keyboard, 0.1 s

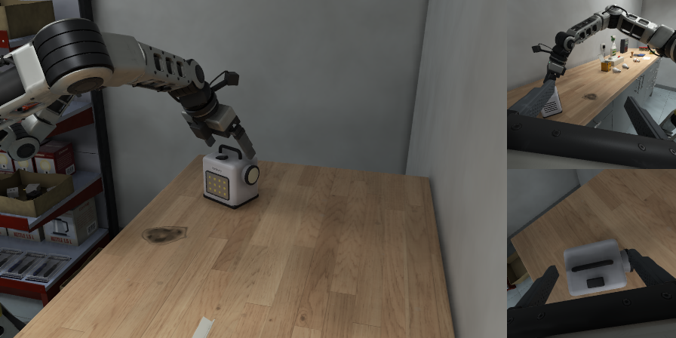R -53 373 1003, 37 82 44, 76 0 -65, 110. L -359 262 1140, 46 7 -88, -85 30 -43, 110. Camera 1410, 0 39 92, 100 0 0

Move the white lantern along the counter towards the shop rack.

R> a6 r14 s7
